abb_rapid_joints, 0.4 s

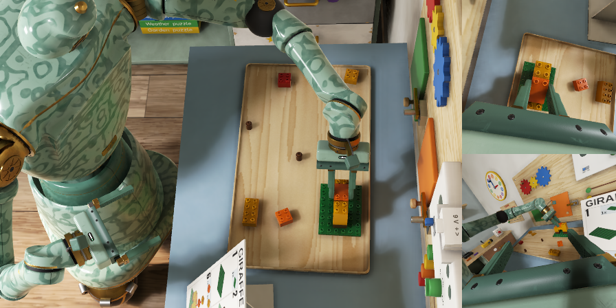R joints 18 31 20 142 -106 77 -38, 441 -179 979, 48 88 -7, 86 -48 -16, 110. L joints 101 25 -88 56 -97 73 -59, 726 138 805, 22 -43 -88, -90 -44 -1, 31. Torso joints 166. Base. Camera 1046 -554 2356, -33 37 -87, 84 53 -10
T_ROB_R: MoveAbsJ [17.7,30.5,19.7,142.1,-106.1,77.5,-38.3], vmax, fine, tool0;
T_ROB_R: g_MoveTo 110.0;
T_ROB_L: MoveAbsJ [101.0,25.4,-88.2,55.8,-97.3,73.3,-59.0], vmax, fine, tool0;
T_ROB_L: g_MoveTo 30.7;
Set_torso [165.7];
Set_base [0.0,0.0,0.0];

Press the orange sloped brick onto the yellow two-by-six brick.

T_ROB_R: MoveAbsJ [18.1,30.6,19.5,141.8,-106.2,77.5,-38.2], vmax, fine, tool0;
T_ROB_L: MoveAbsJ [99.7,24.3,-88.2,54.2,-97.2,72.3,-59.6], vmax, fine, tool0;
T_ROB_L: g_MoveTo 20.8;
Set_torso [164.8];
